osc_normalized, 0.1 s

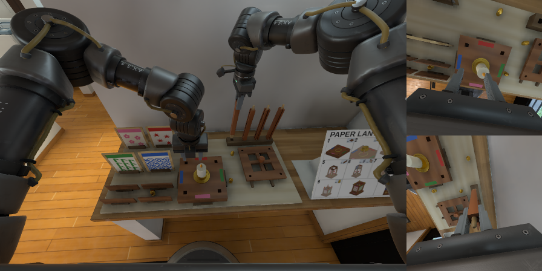R 650 -153 272, 0 0 -100, 100 5 0, 19. L 448 35 184, 12 0 -99, 3 -100 0, 48. Base. Head 0 48. Camera 129 -9 657, 67 1 -74, 0 -100 -1

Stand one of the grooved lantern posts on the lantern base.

[-0.060, 0.125, 0.034, 0.000, 0.000, 0.000, 1.00, 0.028, 0.126, 0.036, -0.006, 0.012, 0.241, 0.54, 0.000, 0.000, 0.000, 0.000, 0.000]
